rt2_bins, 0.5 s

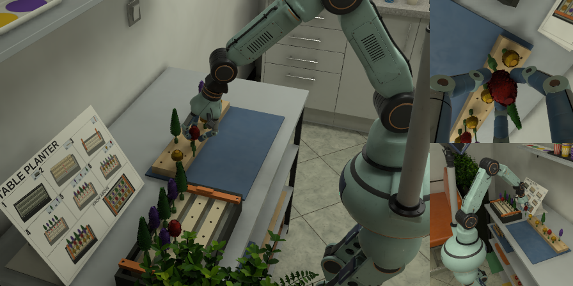R 537 146 176, 34 4 -94, 94 -4 34, 28, tips 0 -23 146, 18 10 146, -20 11 146. Base. Camera 80 1215 981, 28 -76 -59, -94 -34 0

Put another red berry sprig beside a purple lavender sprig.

0 79 208 143 128 129 115 231 128 128 128 128 128 128 128 128 128 128 128 128
